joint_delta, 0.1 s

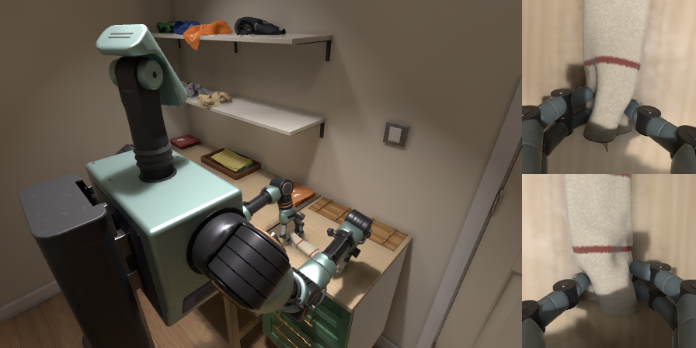R joints 29 -9 71 6 -95 3, 585 -108 19, 7 24 -97, 100 2 8, 38, tips 0 -28 145, 12 28 146, -12 28 146. L joints 28 -10 72 5 -96 6, 578 100 19, 6 -24 -97, -100 -2 -6, 29, tips 0 22 144, 12 -24 145, -12 -24 145. Torso joints 712. Base. Camera -127 -491 816, 59 65 -48, 73 -68 -3

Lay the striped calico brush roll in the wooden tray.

R495500506500505498499t500502500i500499500m500499500 L498499503498504499491t500495499i500505499m500505499 B500500500
